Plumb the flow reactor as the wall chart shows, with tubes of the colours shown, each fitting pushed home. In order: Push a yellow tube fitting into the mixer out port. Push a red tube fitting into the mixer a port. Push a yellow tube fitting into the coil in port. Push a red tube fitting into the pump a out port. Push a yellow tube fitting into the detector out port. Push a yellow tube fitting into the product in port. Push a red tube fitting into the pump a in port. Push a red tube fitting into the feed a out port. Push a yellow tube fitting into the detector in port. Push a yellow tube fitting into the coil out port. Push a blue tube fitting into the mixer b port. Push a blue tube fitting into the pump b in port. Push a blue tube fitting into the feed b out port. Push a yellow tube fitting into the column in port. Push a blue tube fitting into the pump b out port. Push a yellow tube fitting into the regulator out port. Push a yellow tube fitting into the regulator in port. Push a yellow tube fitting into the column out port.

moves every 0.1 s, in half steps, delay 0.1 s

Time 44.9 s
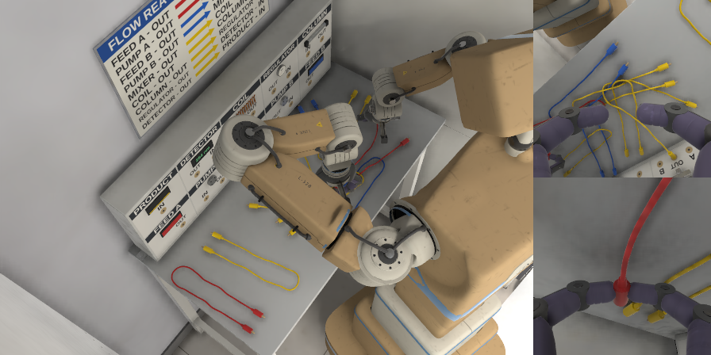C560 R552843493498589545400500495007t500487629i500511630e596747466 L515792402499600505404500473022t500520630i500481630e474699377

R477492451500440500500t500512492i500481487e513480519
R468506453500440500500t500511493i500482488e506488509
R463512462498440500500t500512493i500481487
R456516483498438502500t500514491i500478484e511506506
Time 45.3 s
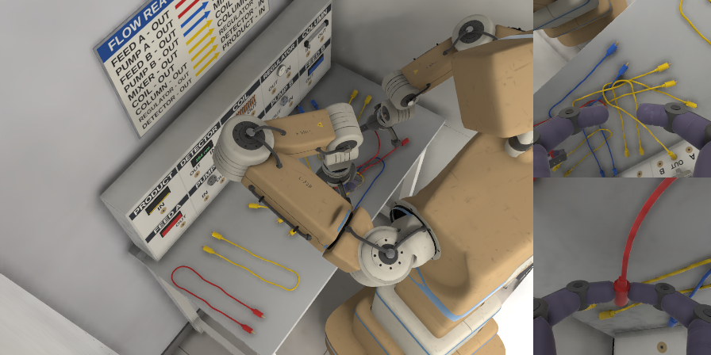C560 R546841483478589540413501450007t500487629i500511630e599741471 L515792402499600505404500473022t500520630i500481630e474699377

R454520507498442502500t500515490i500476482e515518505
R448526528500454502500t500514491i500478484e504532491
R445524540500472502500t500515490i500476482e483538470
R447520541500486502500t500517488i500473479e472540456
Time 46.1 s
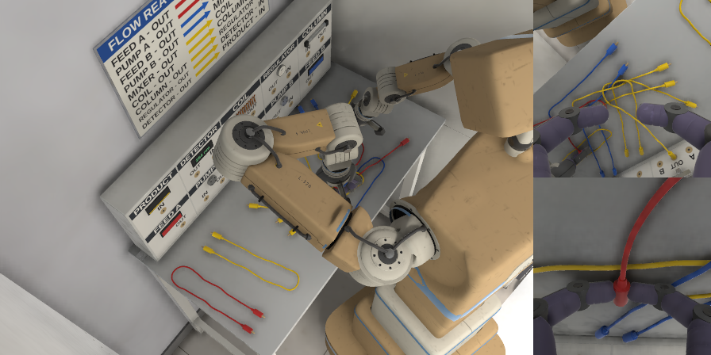C560 R526849491465590527439500420007t500487629i500511630e594751462 L514792402499600505404500473022t500520630i500481630e474699377

Rt500516490i500475483
Rt500513492i500479487
Rt500512493i500480488
R504498499t500513492i500479487
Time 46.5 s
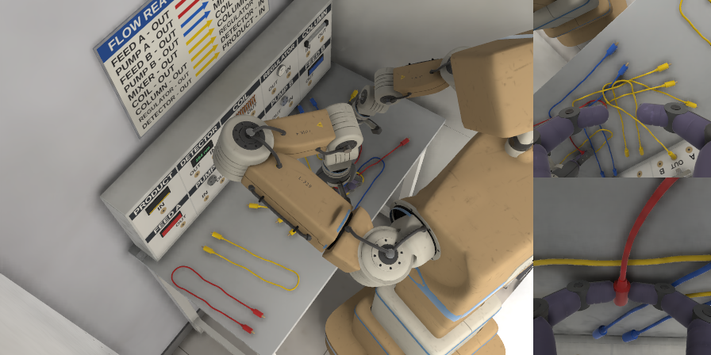C560 R525850492464589527439500421007t500487629i500511630e593753459 L515792402499600505404500473022t500520630i500481630e474699377

Rt500509495i500485491
Rt500500498i500498497
Rt500494501i500507500
Rt500493501i500508500
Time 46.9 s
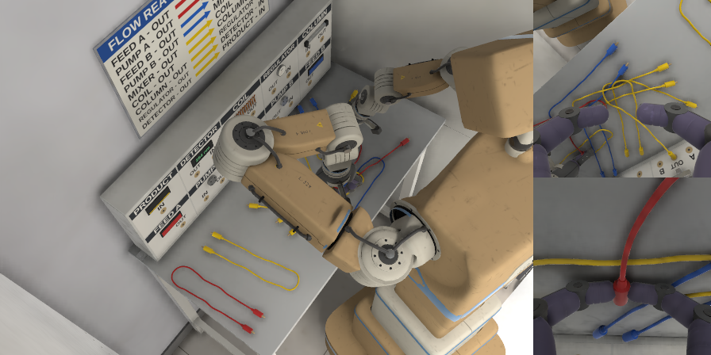C560 R525850492464589527439500421009t500486629i500512630e593753458 L515792402499600505404500473022t500520630i500481630e474699377

Rt500493501i500508501
Ri500506501
Rt500496501i500505501
Rt500497502
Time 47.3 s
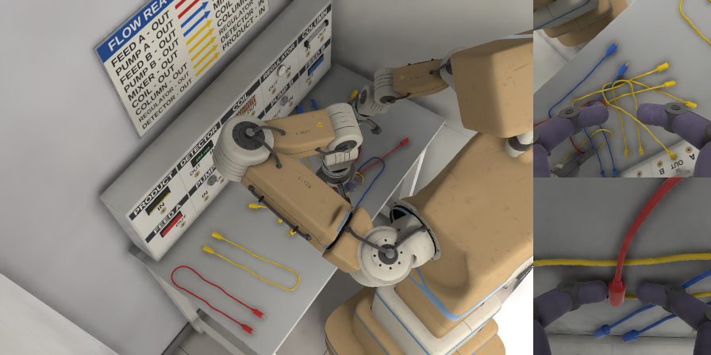C560 R525850492464589527439500421022t500480629i500519630e593753458 L515792402499600505404500473022t500520630i500481630e474699377

R505488497
R505478497
R504464499t500504499i500496499
R504452499t500510496i500488495
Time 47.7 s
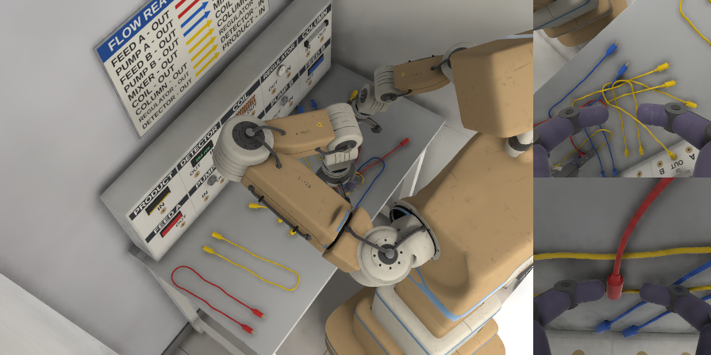C560 R525846492464589527439500421026t500478631i500522631e594750462 L514792402499600505404500473022t500520630i500481630e474699377

R504436499t500504498i500496498
R504432499t500506497i500492496
R504450499t500496502i500505503
hold
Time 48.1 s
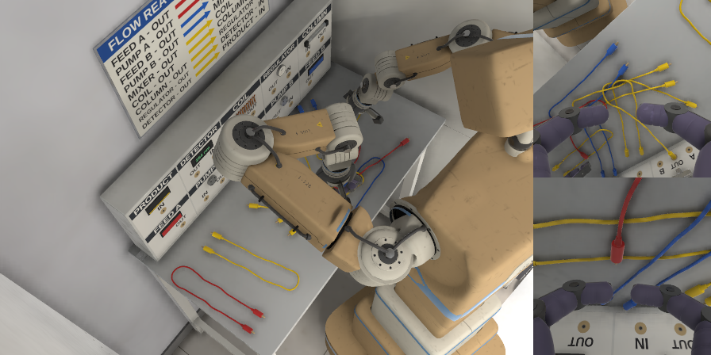C560 R525835492464589528439500421011t500485628i500514627e597743468 L515792402499600505404500473022t500520630i500481630e474699377

hold
Ri500502501
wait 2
R501496496
R496496491500498502500
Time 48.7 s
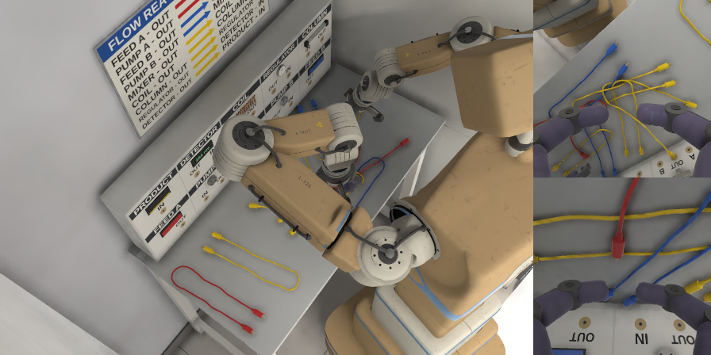C560 R525835492464589527439500421021t500481630i500519630e597741469 L515792402499600505404500473022t500520630i500481630e474699377

R485494481501494506500e499514496
R473494470500492508500e504524493
R466490467500492510500e504534489
R463488468502492513500e507540487
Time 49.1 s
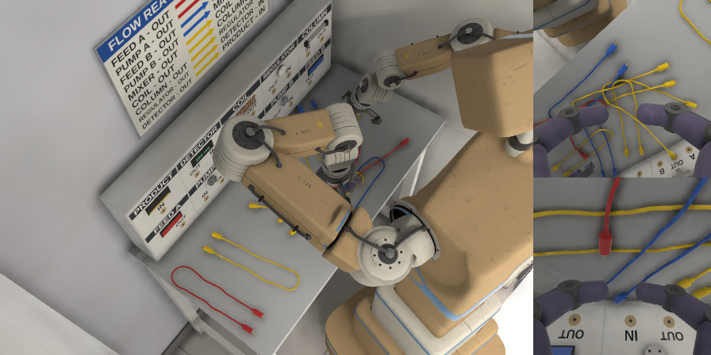C560 R522834489461588526442498419021t500481630i500519630e597744469 L515792402499600505404500473022t500520630i500481630e474699377

R468484477504496511500e511544486
R478486488502498509500e513548484
R494490501503502505500e517550485
R509496514502504500500e522548484
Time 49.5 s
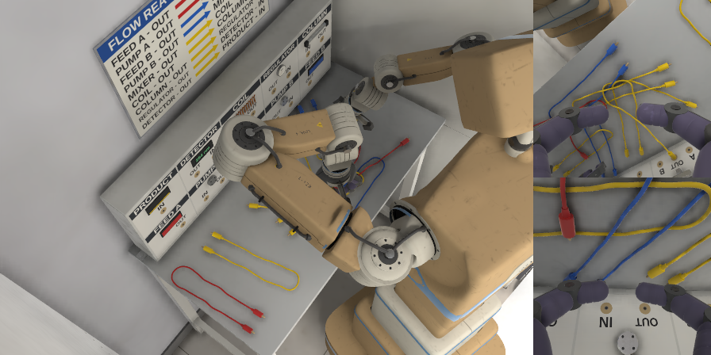C560 R514832484454585525445495417021t500481630i500519630e600752466 L515792402499600505404500473022t500520630i500481630e474699377

R524504523501506496500e522546484
R535510527500506492500e520540483
R544516527500506490500e519534485
R543516521500506490500e514526489
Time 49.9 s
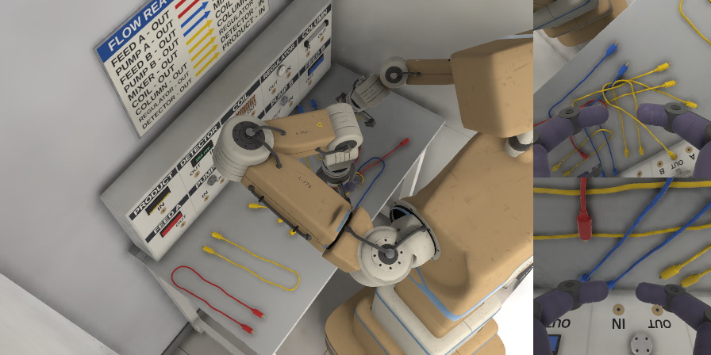C560 R519834489459587527442498419021t500481630i500519630e606763463 L515792402499600505404500473022t500520630i500481630e474699377

R534512515500504492500e510518492
R523506509499504496500e503510494
Re499502496
R504498499500500500500
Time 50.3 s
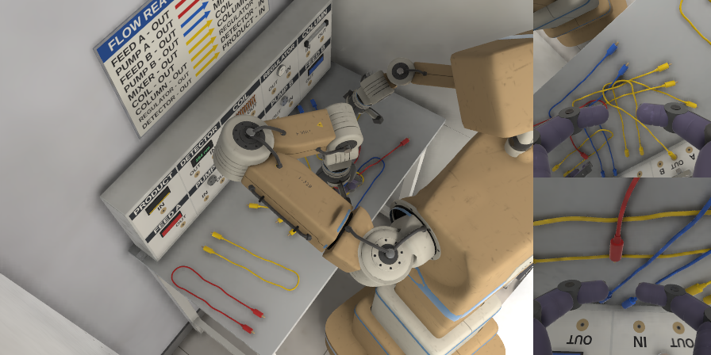C560 R525837492464589528439500421021t500481630i500519630e608766462 L515792402499600505404500473022t500520630i500481630e474699377

hold
R502496498500500500500
R502500498
R502522500500506500500
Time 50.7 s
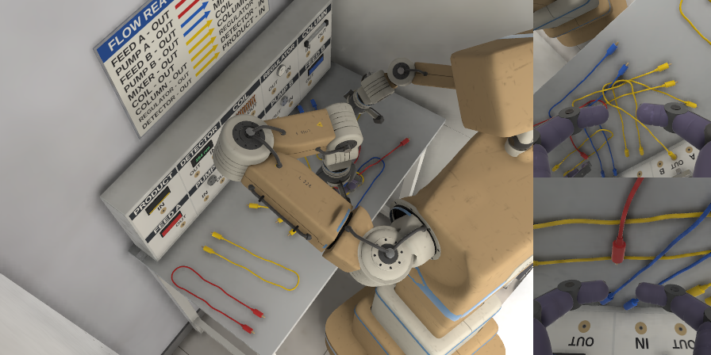C560 R525837492464589528439500421021t500481630i500519630e608766461 L515792402499600505404500473022t500520630i500481630e474699377

R504544503500510500500
R504548503500510500500
R502542502502506500500
R502530500
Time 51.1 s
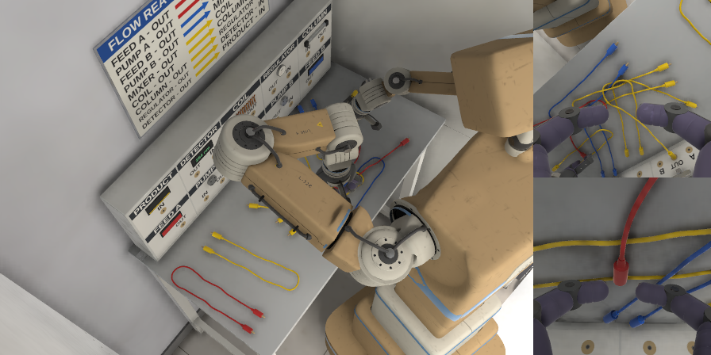C560 R525846493466589529435500424021t500481630i500519630e603766458 L515792402499600505404500473022t500520630i500481630e474699377

R504522499
hold
R503500496500502500500
hold
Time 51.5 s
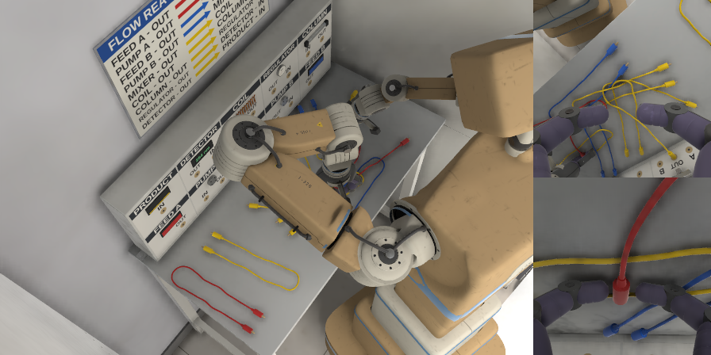C560 R525850494466589530434500425021t500481630i500519630e601766456 L515792402499600505404500473022t500520630i500481630e474699377

hold
Rt500505501i500496501
hold
Rt500505500i500495500
